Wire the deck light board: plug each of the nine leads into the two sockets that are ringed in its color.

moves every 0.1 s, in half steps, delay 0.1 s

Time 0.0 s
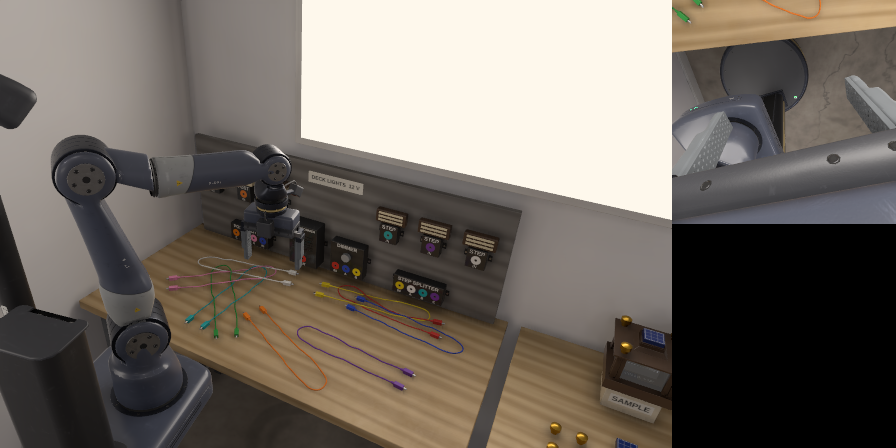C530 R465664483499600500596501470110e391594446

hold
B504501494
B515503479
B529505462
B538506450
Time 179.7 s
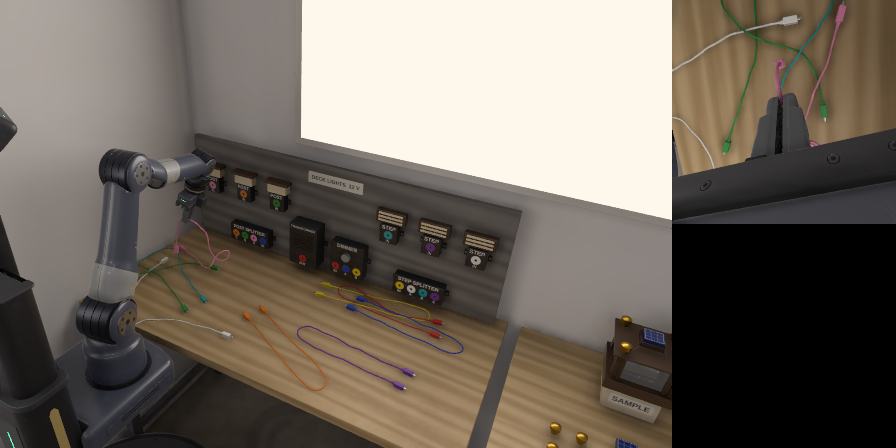C530 R382712611468594511530499595003e374632529

R576506517499488496500
R592506520499486496500
R602508521499486494500
R600512518499484494500
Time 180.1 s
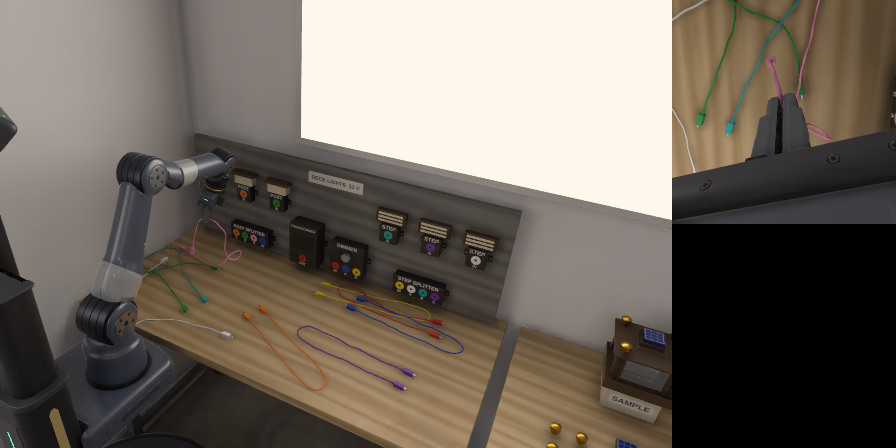C530 R401714616470595507521500598003e383638538

R596524509498480491500
R593538498498474491500
R584554484500470490500
R575566474502468490500
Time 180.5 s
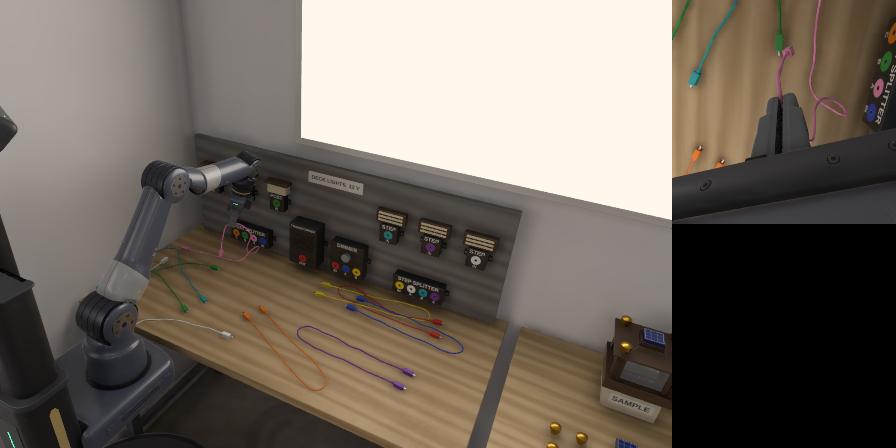C530 R422722616475597500502500600003e393647546

R570570470502474492500
R568572472499484494500
R568574472
R567574474500498498500
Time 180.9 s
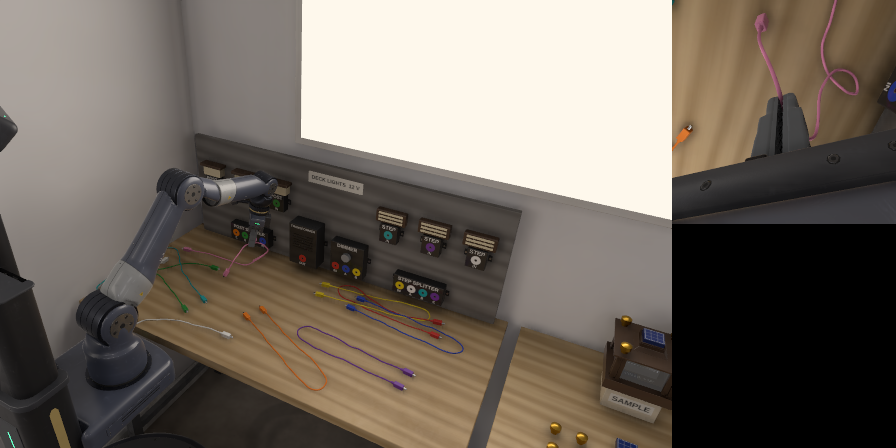C530 R437738610479598497488500599003e402653548

R567572474
R565572473
R563568473
R561562475
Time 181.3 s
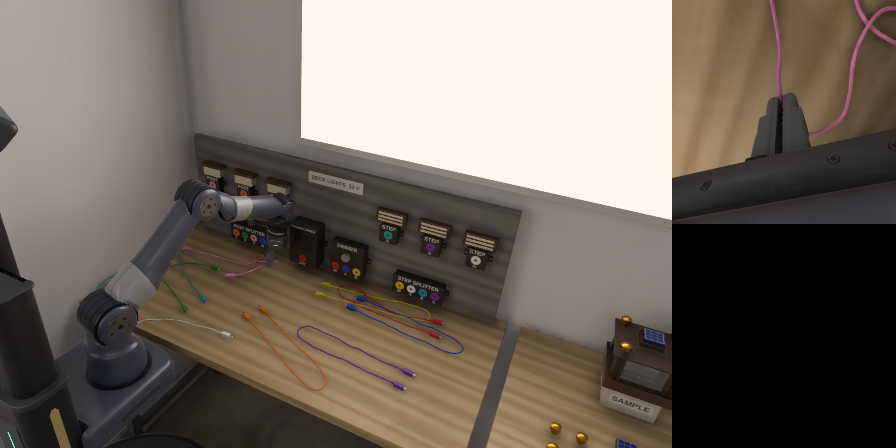C530 R451754605479598498488500599003e412663549

R548548478
R532534485500500500521
R516518491
hold
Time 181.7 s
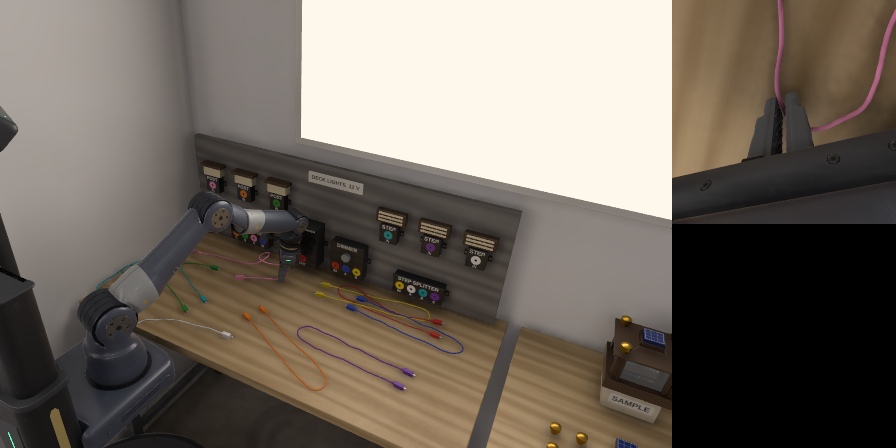C530 R459762602478598497488500599016e418669549

R500496498500500498500
R500494498
R502484498
R504468499
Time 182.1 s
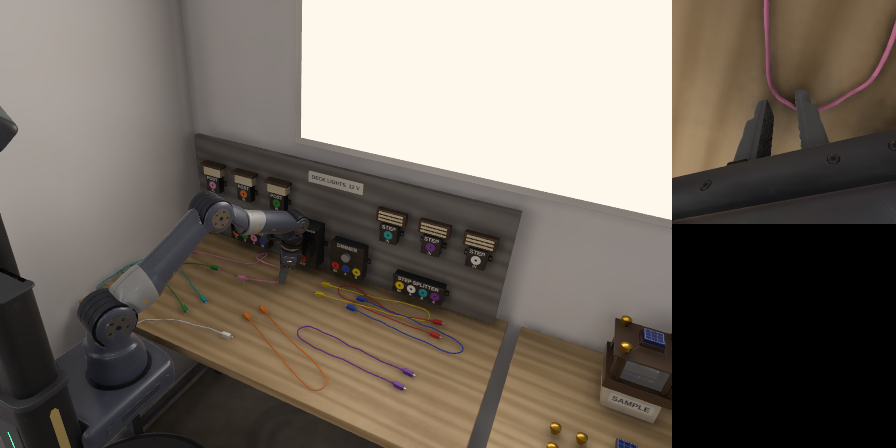C530 R459761601479598497488500599024e417668549

R508452500
R510446500
R510450500
R508456500
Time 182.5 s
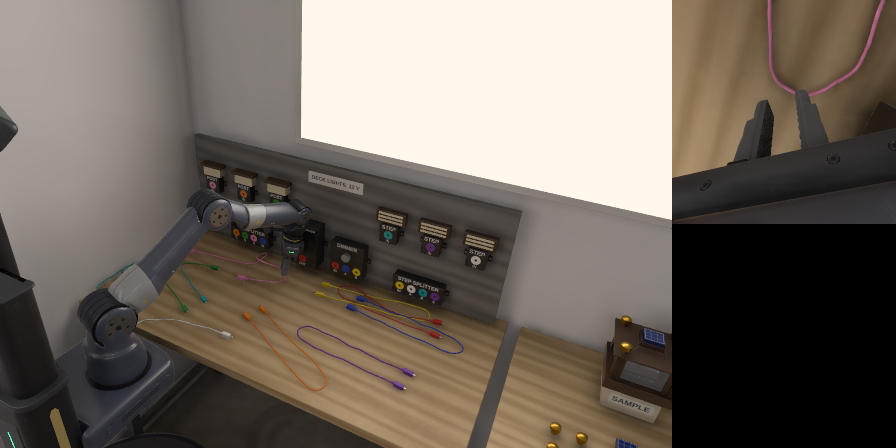C530 R462751602479598498488500599024e417666547

R504474499
hold
hold
hold
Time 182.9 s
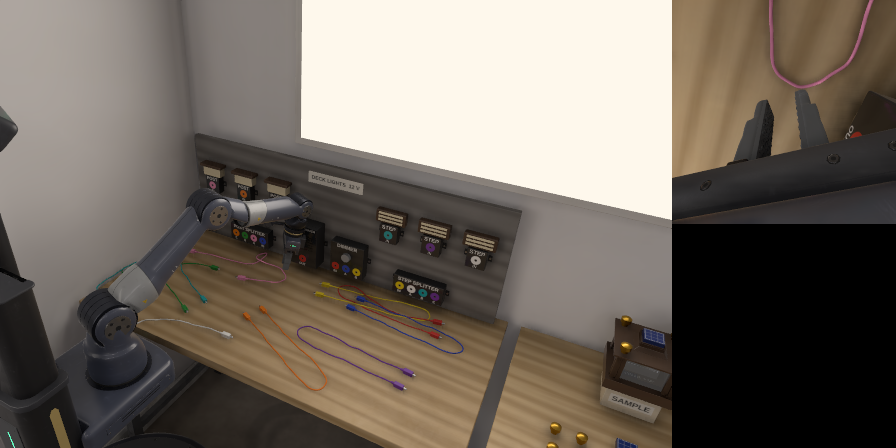C530 R462748602479598498488500599024e417666547

R467498511500506502500
R433498526501514504500
R405496540501518506500
R387496547500522508500
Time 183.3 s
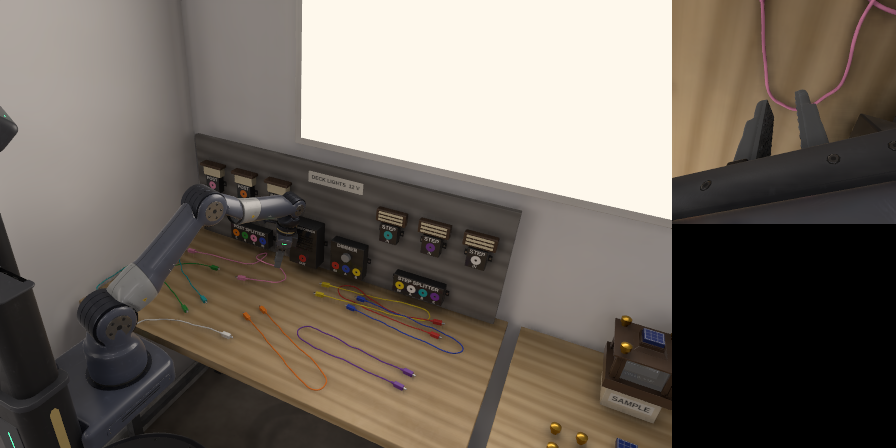C530 R450747607476597500496500600024e411661548

R378498551500522510500
R378498551502524511500
R378496551502524511500
R376496550502524511500
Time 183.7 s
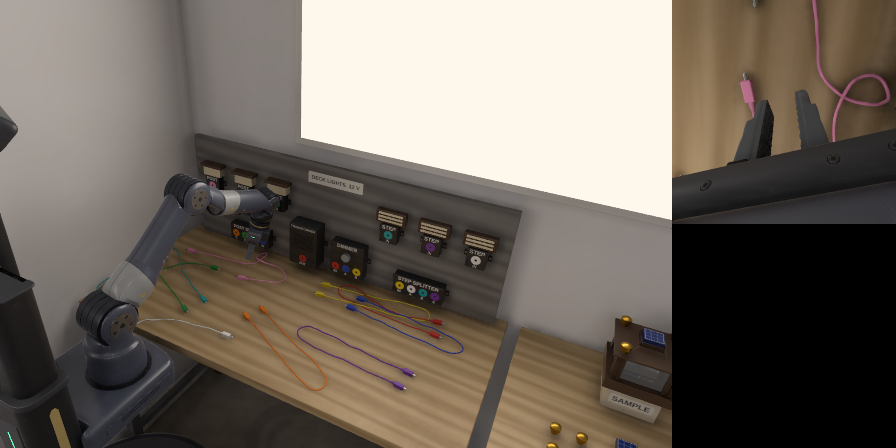C530 R423747618470595504514500599024e400656552

R376498550502524511500
R376496552504524511500
R378496553504522509500
R380498551504522509500
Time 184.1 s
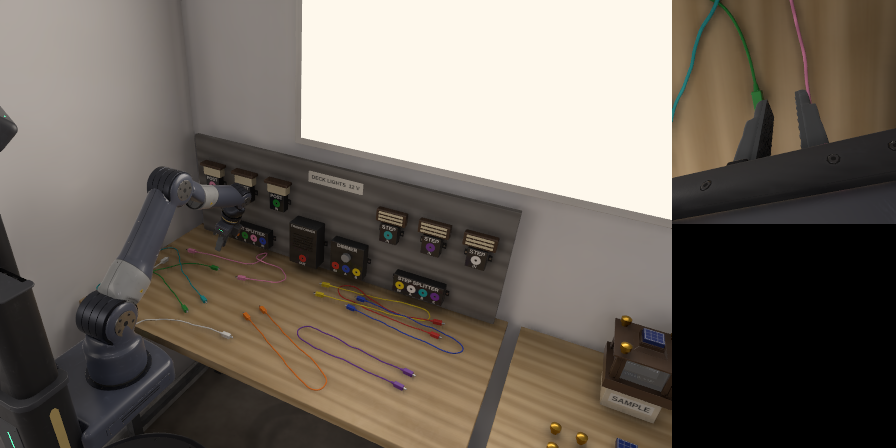C530 R396747630465593512532500595024e388653555

R378502551504524509500
R381506549504524509500
R385512548506522510500
R396518545506520510500
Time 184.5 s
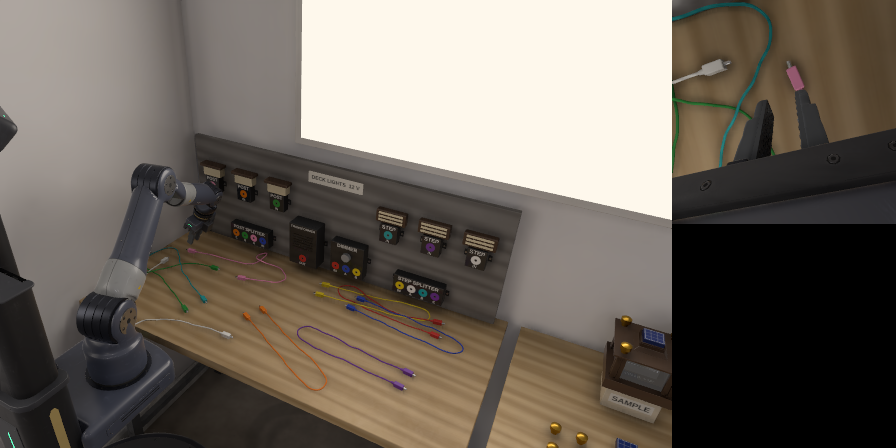C530 R370749642462590521548500588024e377653559

R418518535505516507500
R441512524503512505500
R471506512
R491500502
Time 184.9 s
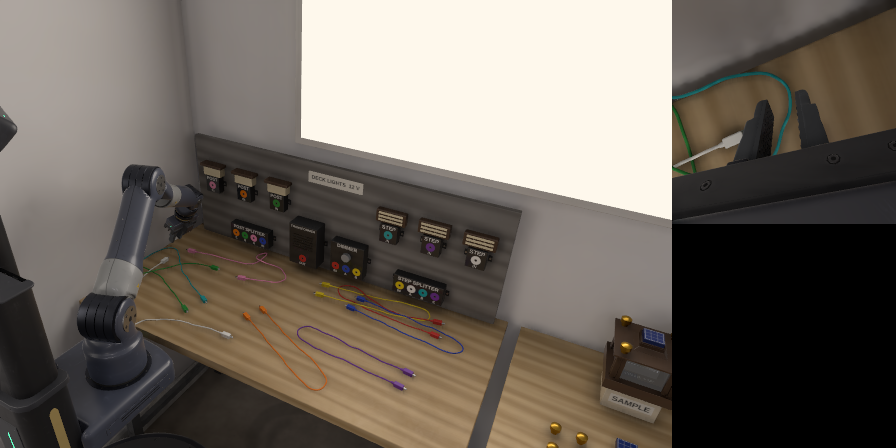C530 R356752648461588526556500583024e370655562

hold
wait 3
R503496497
hold
hold
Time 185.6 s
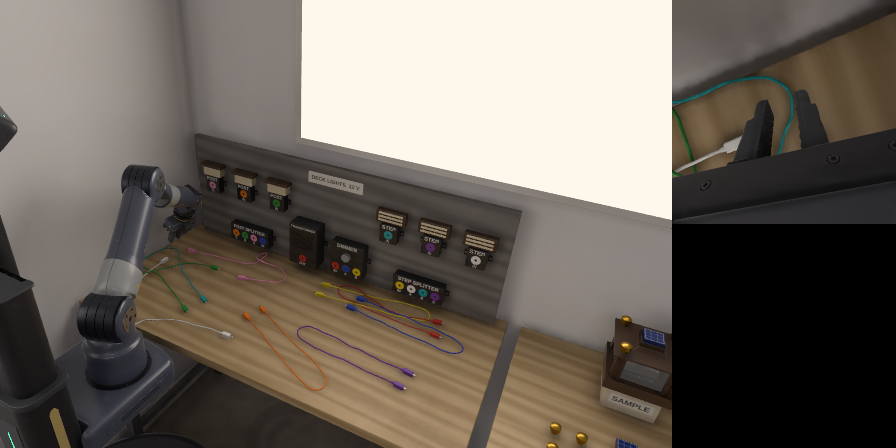C530 R357752648461588526556500583024e371655562

hold
R495512505
R490528510500500500497
R485540513
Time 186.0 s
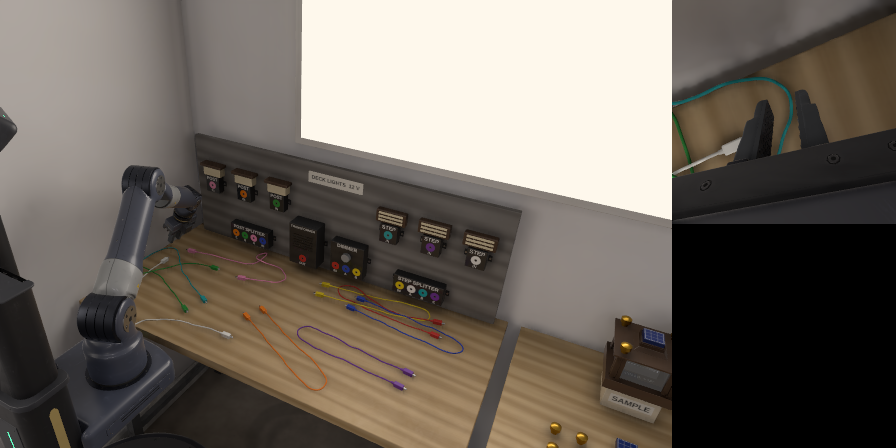C530 R356755649461588526556500583022e370657564

R487542512
R493534505
R498524500
R500512498
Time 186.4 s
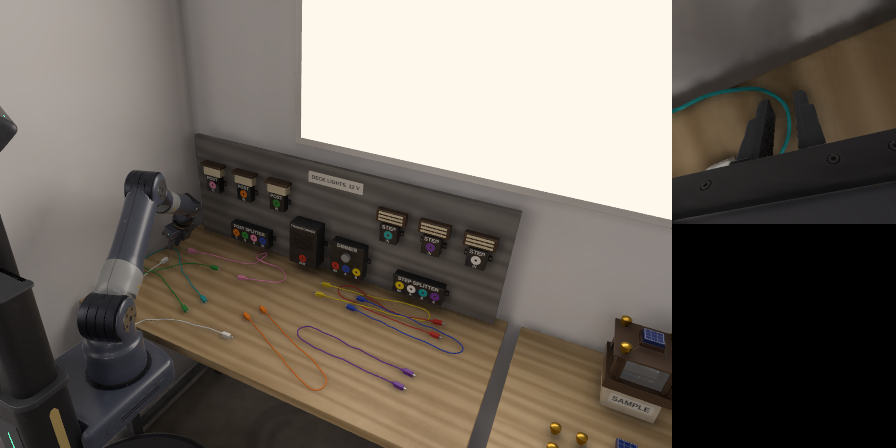C530 R354763651461588526556500583021e369662568

hold
hold
R500502498500500500479
hold
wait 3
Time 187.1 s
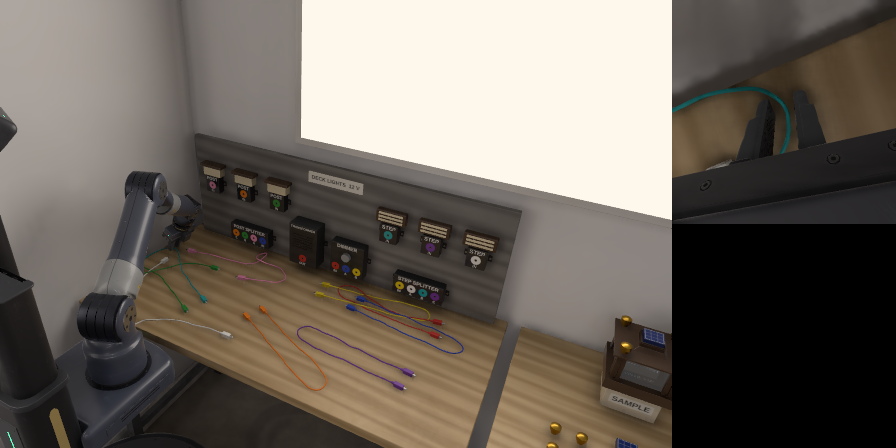C530 R353763650461588525556501583013e370662568

R504500501502500498500
R502500500
hold
hold
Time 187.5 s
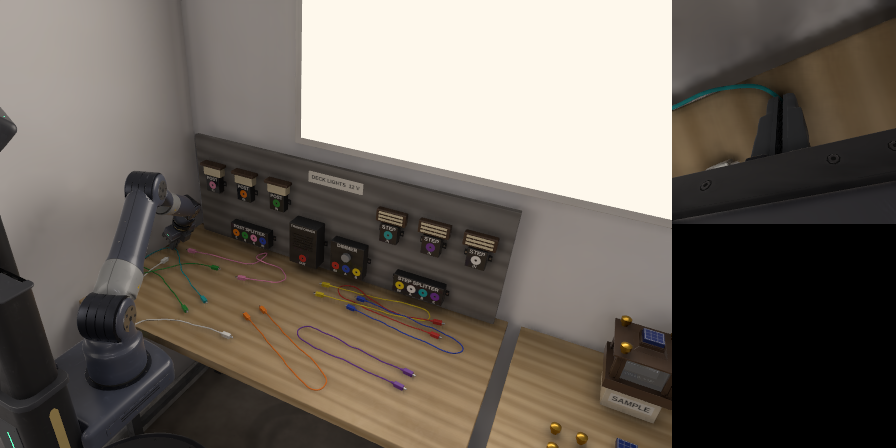C530 R353763651461588526555500583002e369662568

hold
hold
R499472494
R499440485
R495410476
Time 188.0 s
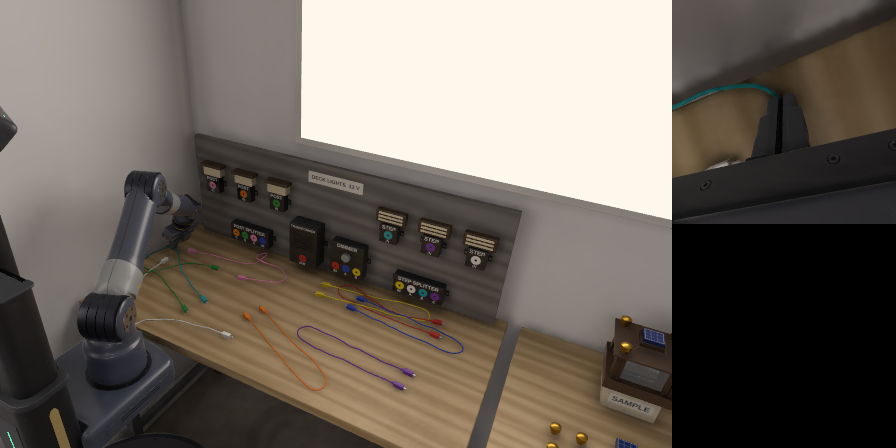C530 R353759650461588526556500583002e369658565

R494396470500502500500
R494390462
R494390454500504500500
R494394445500508500500
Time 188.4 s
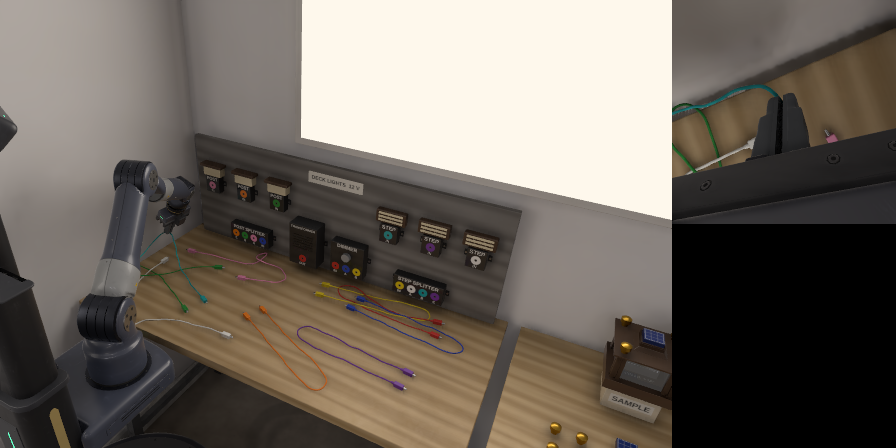C530 R352737643462588527557499582002e367644551

R495400438500508502500
R495402431500510502500
R495404429498510500500
R496406427498512500500
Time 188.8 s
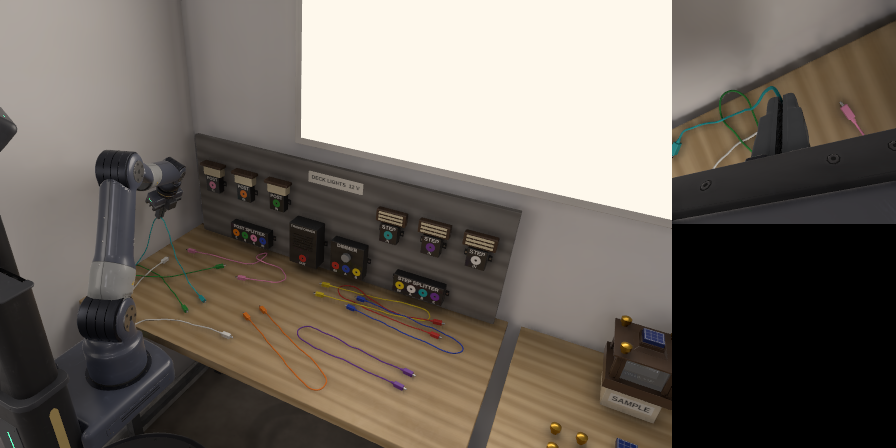C530 R351716630464588530563499578002e365632532

R498406428500514500500
R498406426500516500500
R500410426500518502500
R503410423500520502500
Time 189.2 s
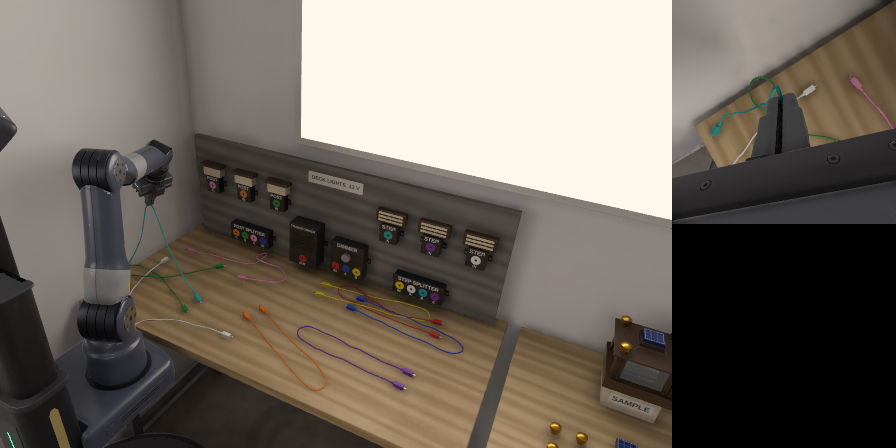C530 R350696614467588534571499570002e363625509

R505410423500522500500
R506406428500526500500
R508404436500528502500
R513402452502528502500
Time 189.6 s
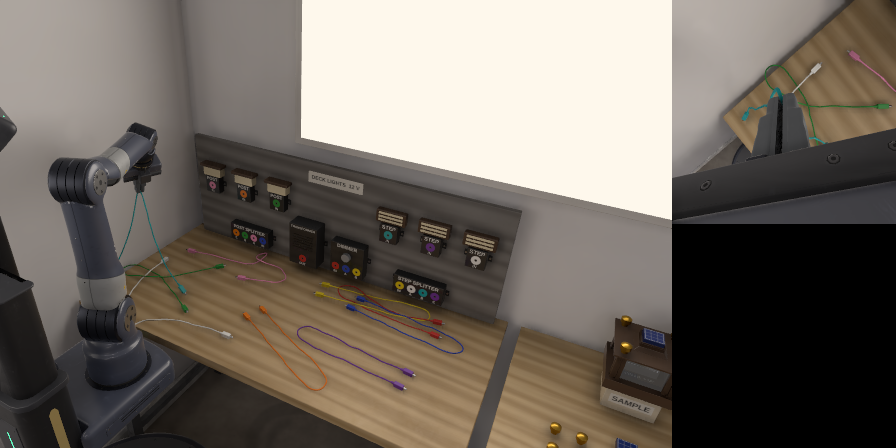C530 R351676598474588540583499556002e361623489

R514404466503528503500
R513422478503522503500
R511444488502516500500
R507470495500508500500
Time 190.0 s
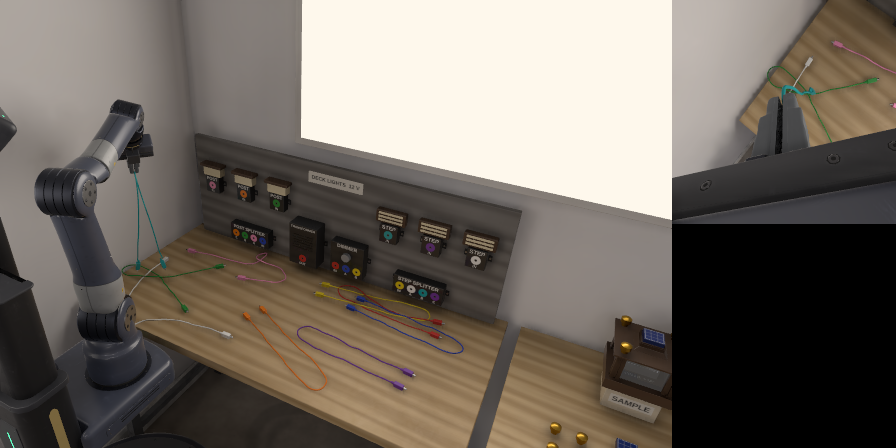C530 R354657591480587546592500539002e361624482

hold
hold
hold
hold
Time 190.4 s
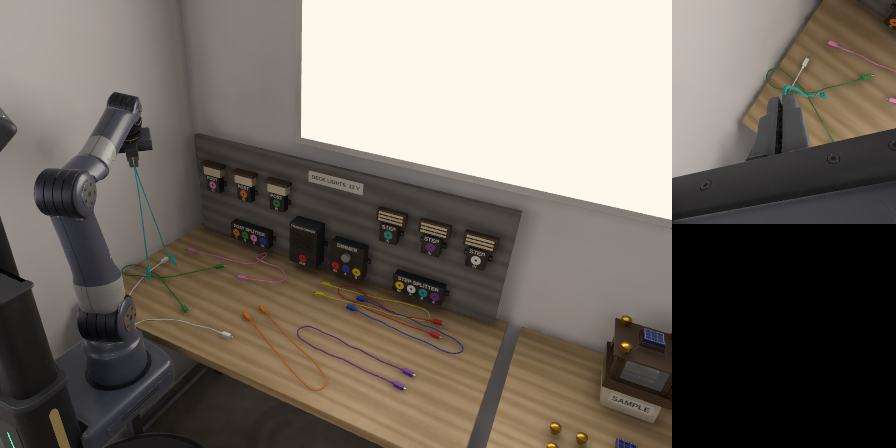C530 R354655591482587546593500537002e361624482

hold
R500500500
R500500502
hold
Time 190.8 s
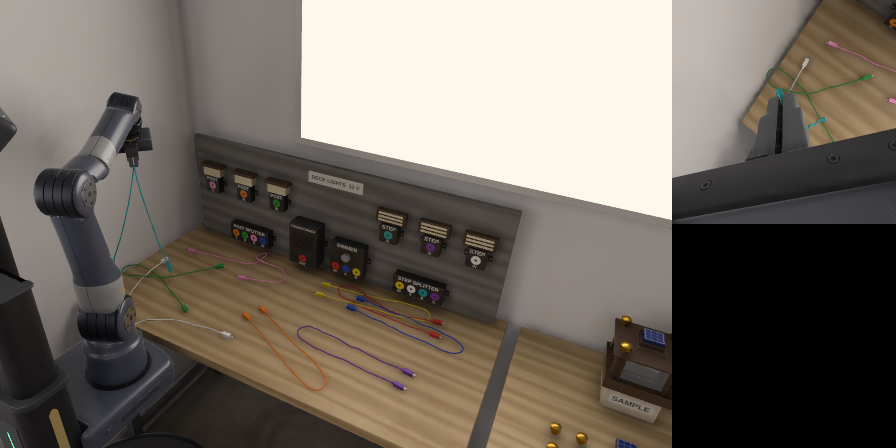C530 R354655591481587546593500537002e361624483

R502500500
R502500498
hold
hold
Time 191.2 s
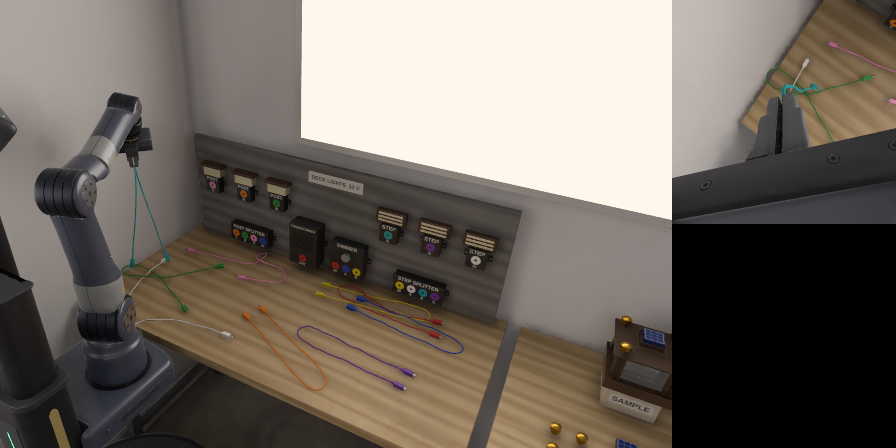C530 R354655591481587546593500537002e361624483

hold
hold
hold
hold
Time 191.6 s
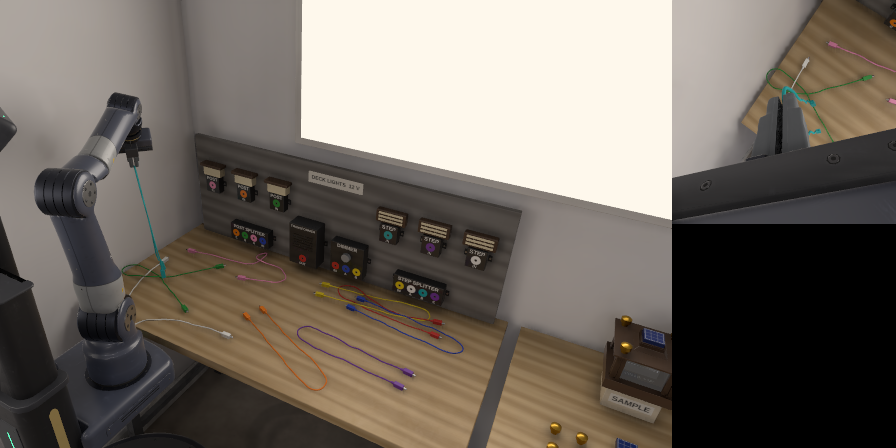C530 R354655591481587546593500537002e361624483

hold
hold
hold
hold
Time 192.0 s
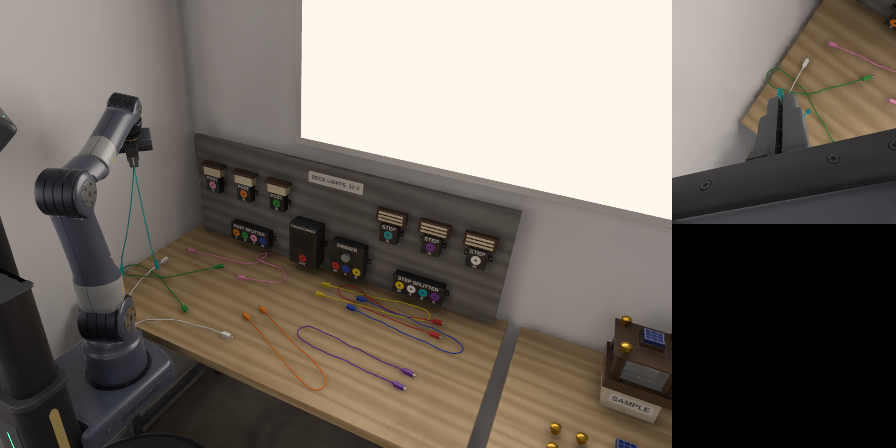C530 R354655591481587546593500537002e361624483

hold
hold
hold
hold
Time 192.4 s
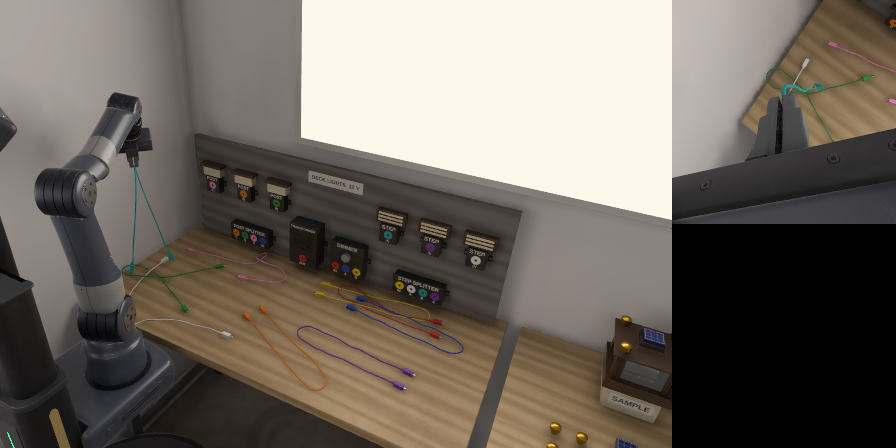C530 R354655591481587546593500537002e361624483

hold
hold
hold
hold
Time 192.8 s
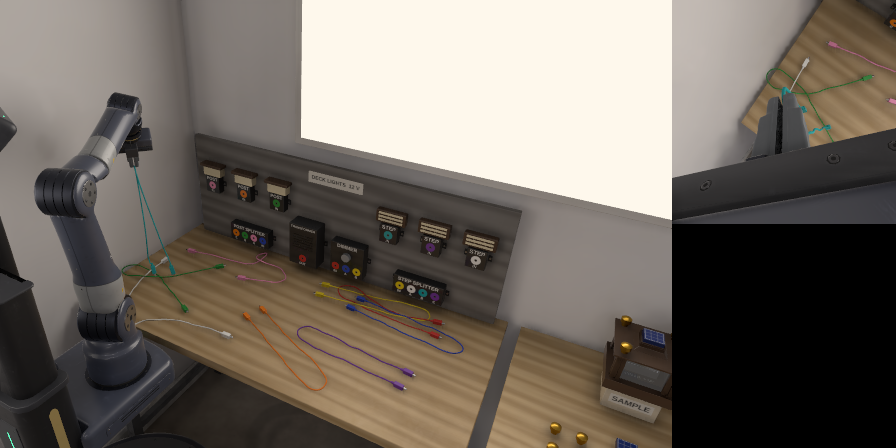C530 R354655591481587546593500537002e361624483

hold
hold
hold
hold
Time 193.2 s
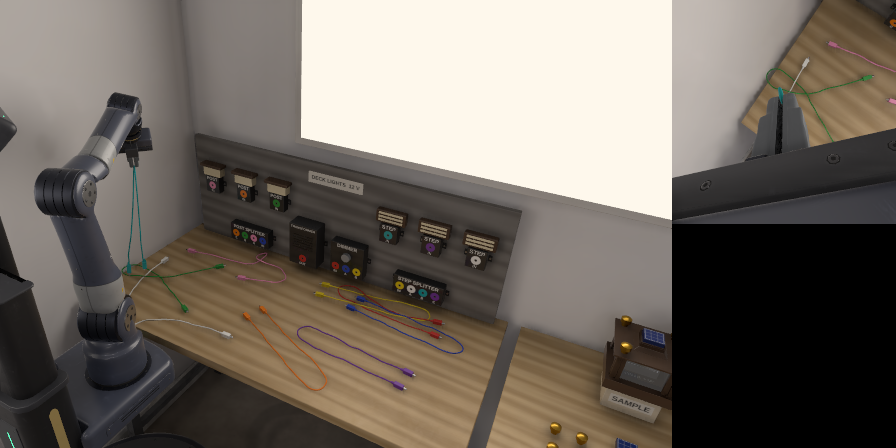C530 R354655591481587546593500537002e361624483

hold
hold
hold
hold
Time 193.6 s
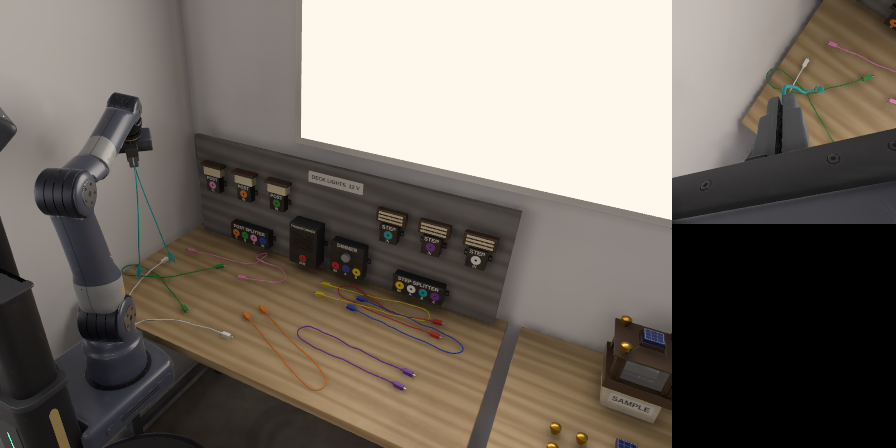C530 R354655591481587546593500537002e361624483

hold
hold
hold
hold
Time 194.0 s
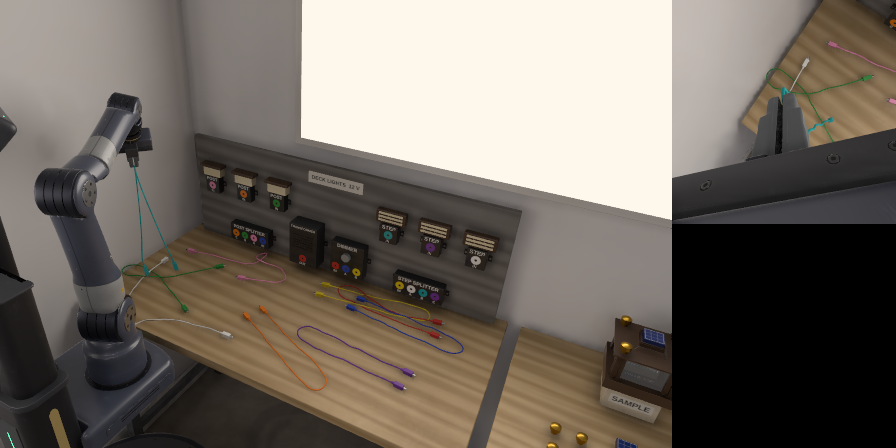C530 R354655591481587546593500537002e361624483

hold
hold
hold
hold
